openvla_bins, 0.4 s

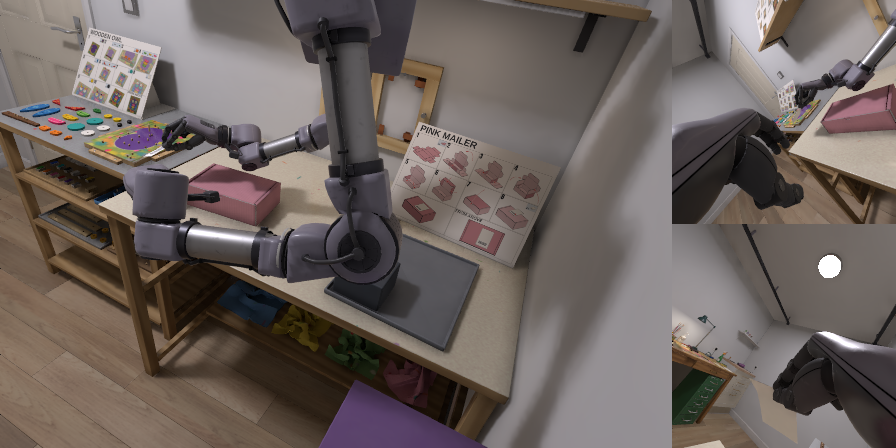R -464 -219 1101, -87 49 2, -40 -69 -60, 0, tips 15 39 124, 21 49 125, 5 51 125, -12 43 56, -28 40 50. L -347 -36 793, -31 51 80, 39 84 -38, 52, tips 15 -14 125, 23 -80 126, 5 -81 126, -11 -40 66, -27 -38 60. Base. Camera 676, 12 -82 -56

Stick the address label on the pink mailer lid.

128 128 128 128 128 128 0 128 128 128 128 128 128 128 128 128 128 128 128 128 128 128 128 128 128 128 128 128 137 128 128 128 128 128 128 128 128 128 128 128 128 128 128 128 135 153 112
